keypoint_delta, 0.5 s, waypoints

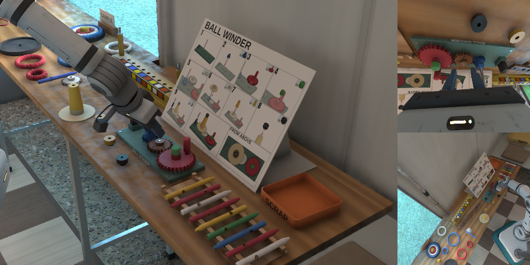R -112 665 1128, 36 84 42, -74 -2 67, 34. Base. Camera 745, 0 51 86, 100 0 0

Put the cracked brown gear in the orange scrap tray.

R512535514500499501500500501 B500500500
